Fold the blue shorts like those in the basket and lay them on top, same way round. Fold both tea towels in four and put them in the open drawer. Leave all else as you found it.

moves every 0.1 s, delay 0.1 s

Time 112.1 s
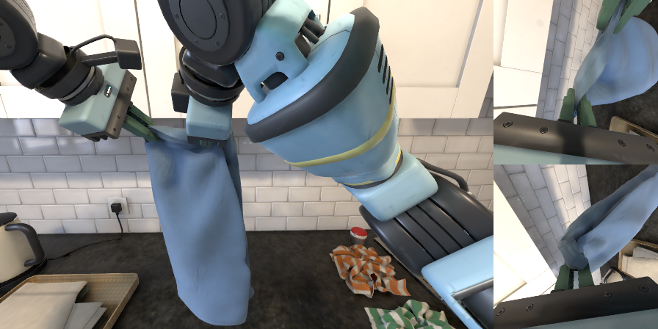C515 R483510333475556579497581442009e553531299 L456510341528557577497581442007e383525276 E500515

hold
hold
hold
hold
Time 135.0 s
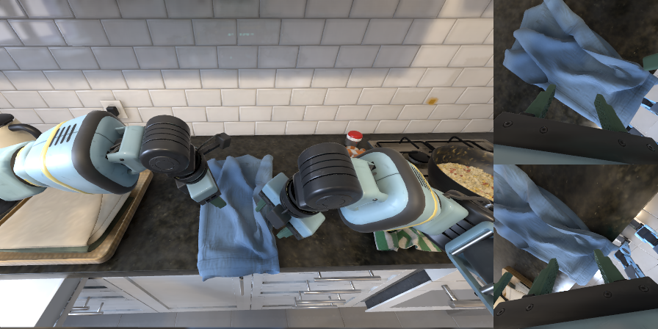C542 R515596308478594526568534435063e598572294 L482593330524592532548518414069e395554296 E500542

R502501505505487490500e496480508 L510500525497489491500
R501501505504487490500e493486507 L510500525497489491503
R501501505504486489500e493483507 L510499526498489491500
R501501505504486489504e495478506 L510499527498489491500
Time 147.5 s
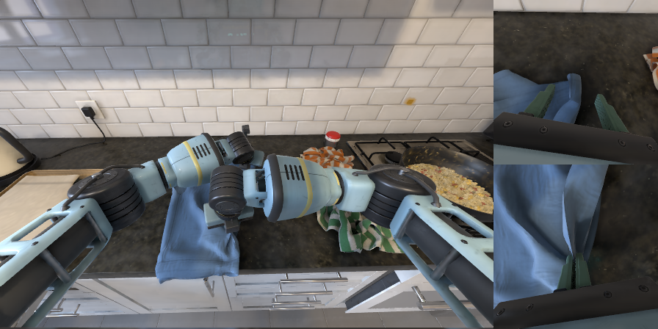C542 R489621319495598520597500524003e569568303 L507620386523577560594500465071e436572304 E500542

L500505500
hold
hold
L500500500500500500486
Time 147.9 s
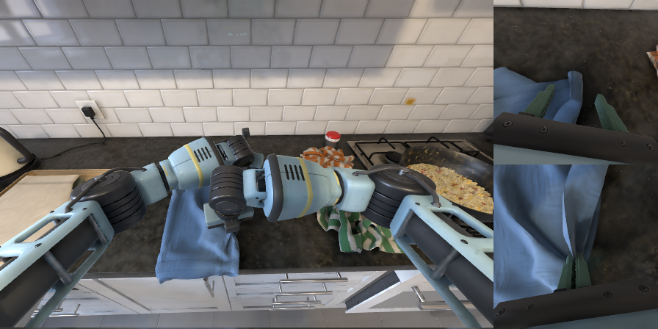C542 R489621319495598521597500524003e569568303 L507622386523577560594500465071e436572304 E500542

hold
hold
hold
L500500500500500500486
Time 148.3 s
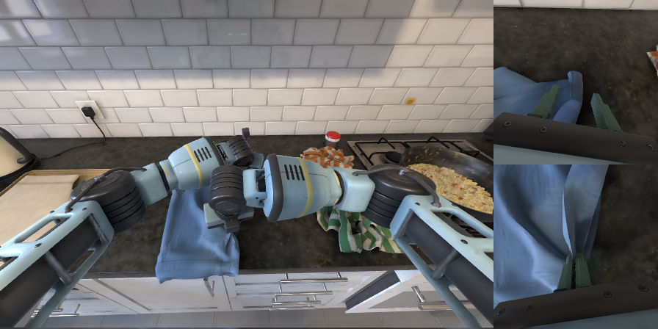C542 R489621319495598520597500524003e569568303 L507622386523577560594500465057e436572304 E500542

hold
hold
hold
L500500500500500500486
hold
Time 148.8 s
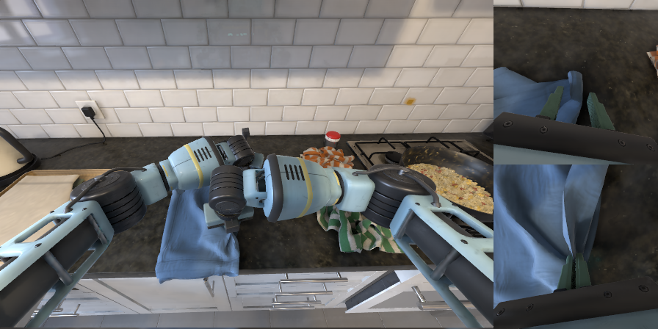C542 R489621319495598520597500524003e569568303 L507622386523577560594500465036e436572304 E500542

hold
hold
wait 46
L500500500500500500490
L500500500500500500490
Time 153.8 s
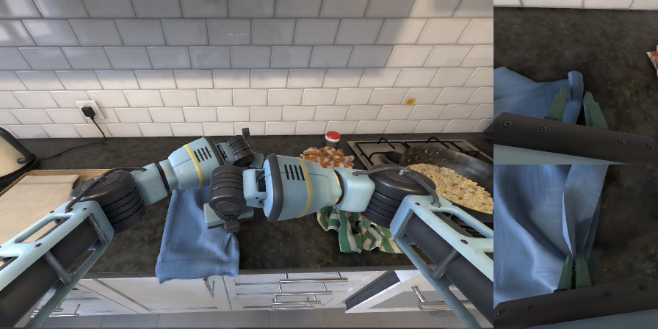C542 R489621319495598520597500524003e569568303 L507622386523577560594500465020e436572304 E500542

L500500500500500500492
hold
L500500500500500500494
L500500500500500500494
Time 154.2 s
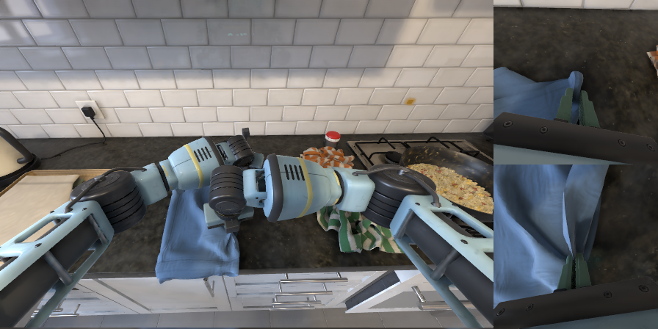C542 R489621319495598520597500524003e569568303 L507622386523577560594500465004e436572304 E500542

L500500500500500500495
hold
hold
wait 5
R497491500 L496489501500499500500
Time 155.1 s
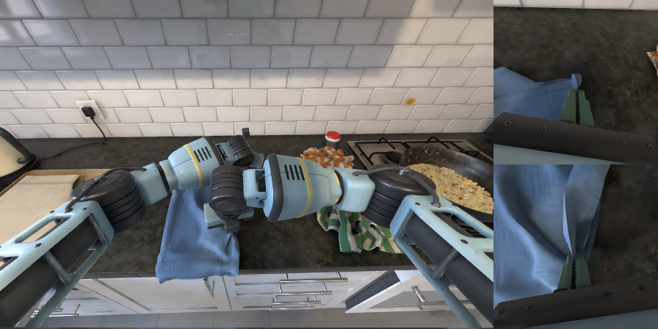C542 R489621319495598520597500524003e569568303 L507622386523577560594500465002e436572304 E500542

R494482500500501500500 L492479502500498500500
R492478500501501500500 L489474502500498500500
R492480500501501500500 L489477501500498500500
R492479500501502500500e491486503 L489476503500497500500
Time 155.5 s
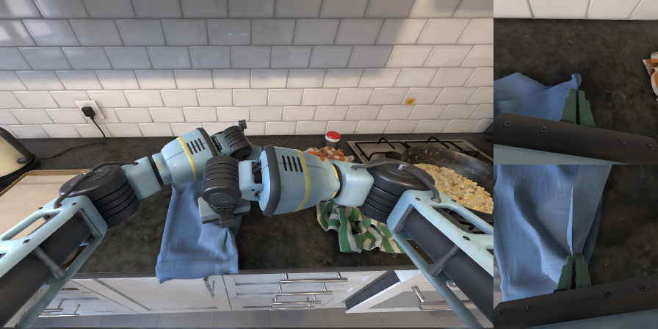C542 R486612319495598522597500523003e566564304 L503612387521576561595500467002e432568305 E500542

R493479500 L490476503
R493479501501501500500 L491475502500498500500e493484503
R492480500501501500500 L490476502500497500500
R492479500501502500500 L489476502
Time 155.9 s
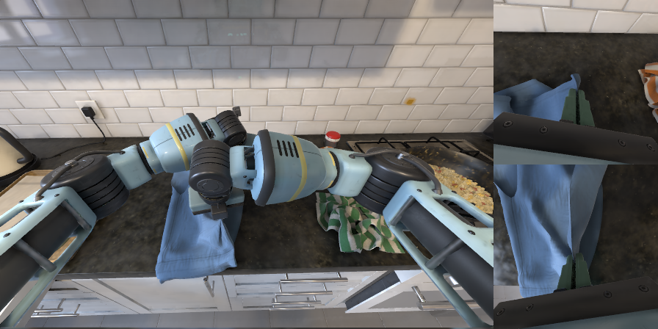C542 R483603319495597523598500521003e562559305 L499601388518576562596500471002e429562306 E500542

R493479500 L490476502500498500500
R493479500501501500500 L490475503500497500500
R493479500501501500500 L490476502500497500500
R492480500 L490476502500498500500
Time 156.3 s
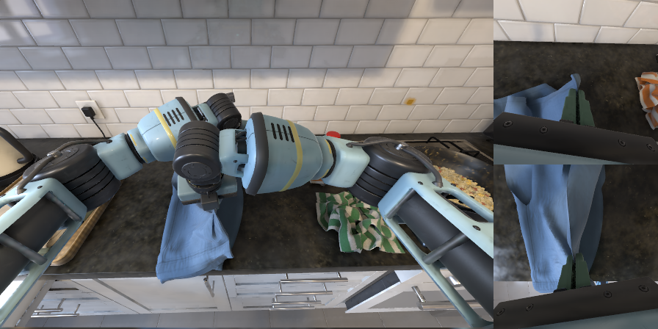C542 R480594319496597524598500519003e558554305 L494591389516577562597500475002e426557306 E500542

R492479501501502500500 L490476502500498501500
R492479500 L489476503500498500500
R493481500501501501500 L490477502500498500500
R496488500500501501500 L494486501500498500500
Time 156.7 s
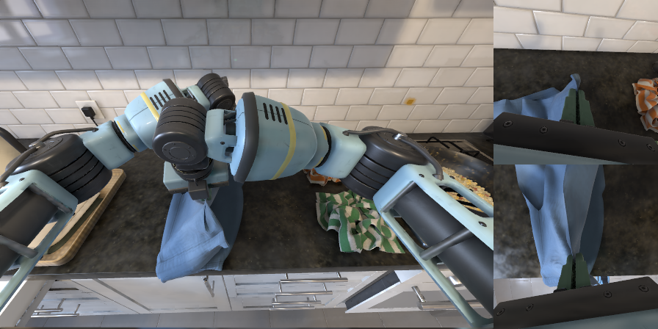C542 R476585319496597525599500517003e554549305 L490580390515577563597500477002e424552306 E500542

hold
hold
hold
hold
hold
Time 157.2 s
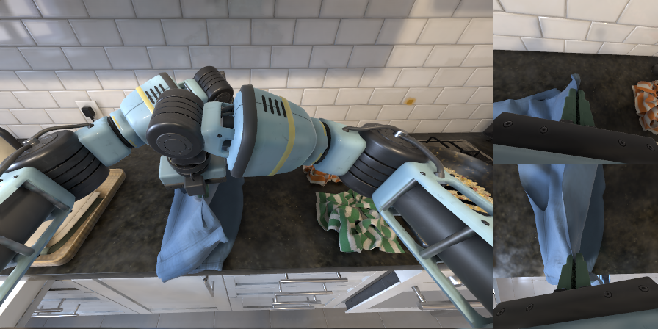C542 R476584319496597525599500517003e553549305 L490579390514577563598500478002e424552306 E500542

L500500500
R499500500
hold
hold
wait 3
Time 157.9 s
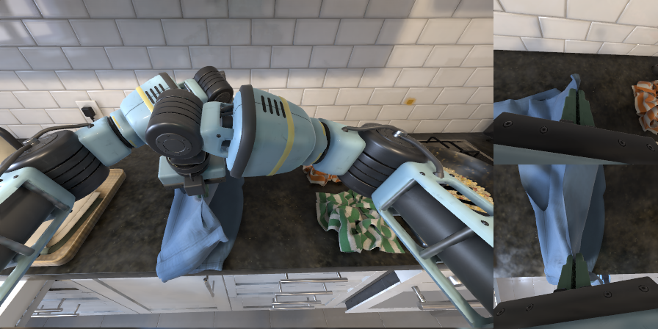C542 R476584319496597525599500517003e553549305 L490579390514577563598500478002e424552306 E500542

R501507499 L492498499e491496499
R502515498e503505501 L484496499
R502520498 L479496499
R502519498 L480495498
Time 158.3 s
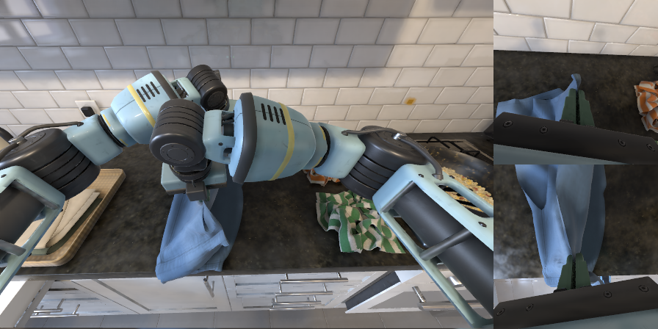C542 R476589318496597525599500517003e554550305 L484578389514577563598500478002e419551305 E500542

R503519497 L480496498
R503517498 L482497499
R502511499 L489498499
hold
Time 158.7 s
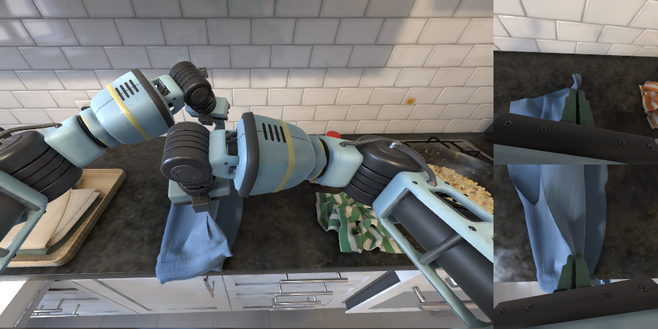C542 R477596317496597525599500517003e556555305 L477576389514577563598500478002e413551304 E500542

hold
hold
hold
hold
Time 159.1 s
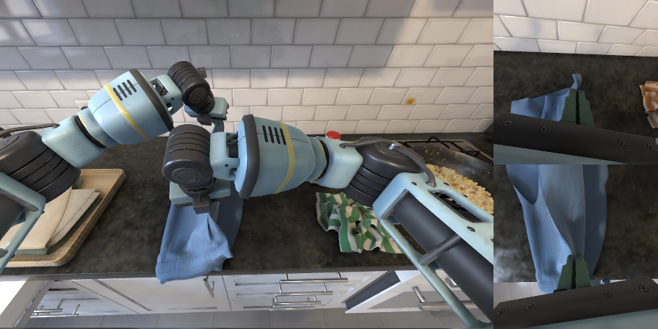C542 R477596317496597525599500517003e556555305 L477576389514577563598500478002e413551304 E500542

hold
B500501500
B500503500
B500507500
B500512500
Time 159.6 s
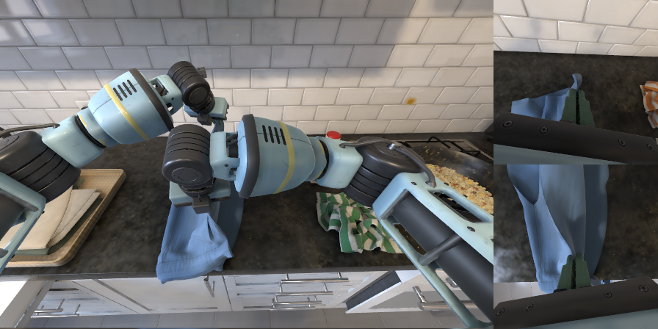C542 R477596317495597525599500517003e555555305 L477576389514577563598500478002e413551304 E500542

B500516500
B500520500
B500523500
B500526500
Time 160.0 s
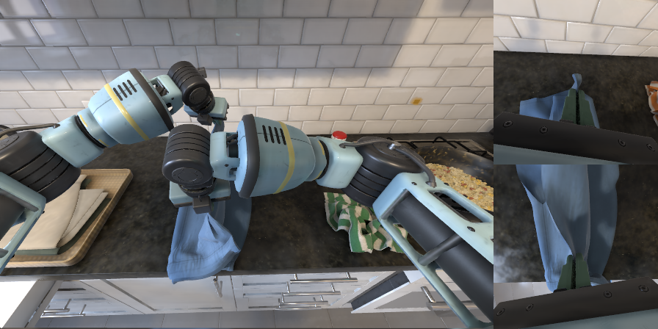C542 R477596317496597525599500517003e556555305 L477576389514577563598500478002e413551304 E500542

B500529500
B500532500
B500534499
B500535499
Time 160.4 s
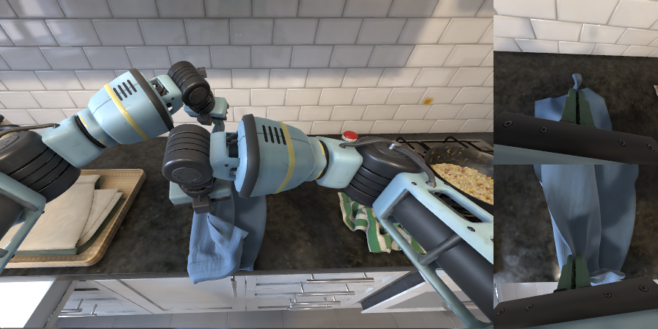C542 R477596317496597525599500517003e556555305 L477576389514577563598500478002e413551304 E500542

B500536500
B500537500
B500538500
B500538500
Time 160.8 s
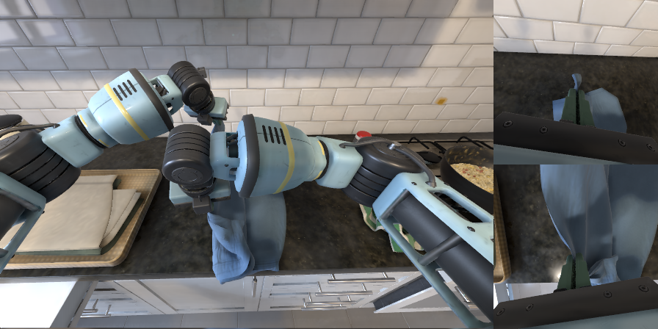C542 R477596317496597525599500517003e556555305 L477576389514577563598500478002e413551304 E500542

B500538500
B500537500
B500535499
B500533499
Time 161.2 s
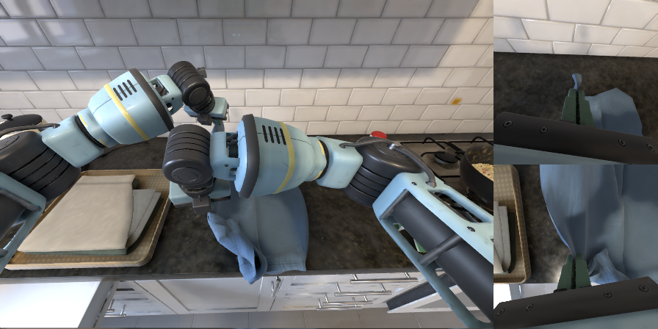C542 R477596317496597525599500517003e556555305 L477576389514577563598500478002e413551304 E500542

B500531500
B500529500
B500526500
B500522500
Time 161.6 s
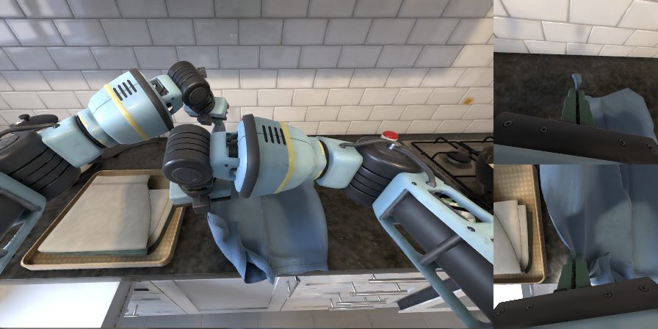C542 R477596317496597525599500517003e556555305 L477576389514577563598500478002e413551304 E500542

B500518500
B500515500
B500511500
B500507500
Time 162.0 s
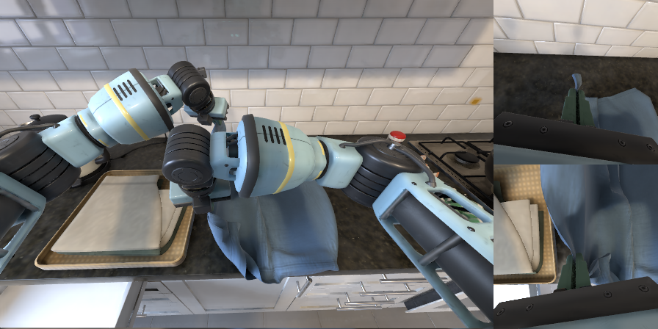C542 R477596317496597525599500517003e556555305 L477576389514577563598500478002e413551304 E500542

hold
hold
hold
hold
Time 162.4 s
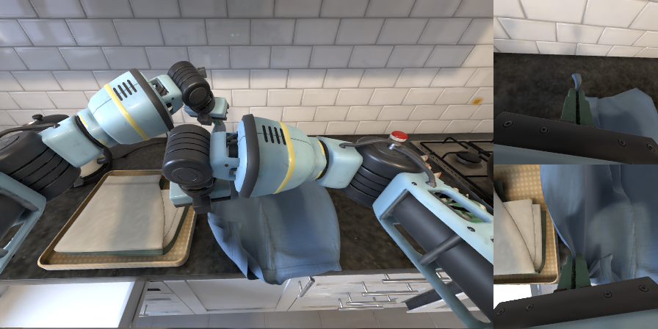C542 R477596317496597525599500517003e555555305 L477576389514577563598500478002e413551304 E500542

hold
hold
hold
hold
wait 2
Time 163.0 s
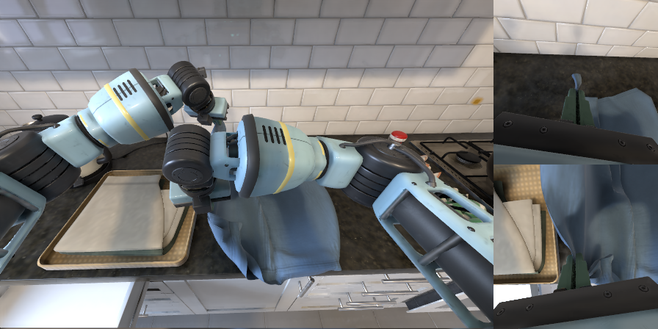C542 R477596317496597525599500517003e556555305 L477576389514577563598500478002e413551304 E500542

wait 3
R495503499499500500500 L487508499499498497500
R491507498498500500500 L473516499497496494500
R488509497497500499500 L467520499496495493500
R489508497497500499500 L470519498497496493500
